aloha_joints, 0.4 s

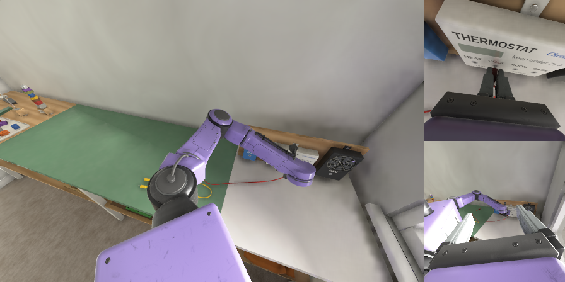R joints 151 113 70 135 137 71 -60, 313 -219 478, 25 97 -7, 97 -25 7, 94. L joints 88 51 73 105 8 104 79, 576 320 79, 46 53 -71, 75 -66 0, 11. Torso joints 734. Base. Head 66 44. Camera 82 74 654, 29 66 -69, 91 -40 0
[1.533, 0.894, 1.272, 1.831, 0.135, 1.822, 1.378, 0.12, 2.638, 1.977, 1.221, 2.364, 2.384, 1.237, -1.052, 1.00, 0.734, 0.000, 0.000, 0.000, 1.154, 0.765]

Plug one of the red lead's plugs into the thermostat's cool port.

[1.525, 0.897, 1.273, 1.796, 0.129, 1.788, 1.376, 0.00, 2.637, 1.968, 1.216, 2.362, 2.386, 1.229, -1.051, 1.00, 0.734, 0.000, 0.000, 0.001, 1.154, 0.765]
